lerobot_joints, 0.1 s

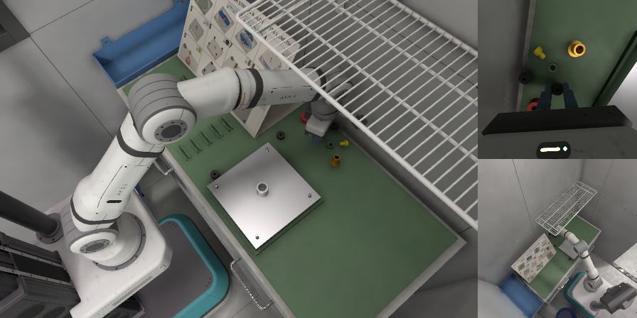R joints 13 37 79 0 64 -126, 667 -142 49, 0 1 -100, -93 -37 -1, 22. Torso joints 358. Base. Camera 262 -434 868, 21 41 -89, 80 -60 -9
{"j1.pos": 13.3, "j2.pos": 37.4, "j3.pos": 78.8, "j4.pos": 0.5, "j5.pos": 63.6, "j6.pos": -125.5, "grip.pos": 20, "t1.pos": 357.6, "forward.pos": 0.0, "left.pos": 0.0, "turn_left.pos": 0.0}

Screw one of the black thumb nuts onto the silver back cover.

{"j1.pos": 12.5, "j2.pos": 30.1, "j3.pos": 88.8, "j4.pos": 0.5, "j5.pos": 61.0, "j6.pos": -138.4, "grip.pos": 0, "t1.pos": 357.6, "forward.pos": 0.1, "left.pos": 0.0, "turn_left.pos": 0.0}
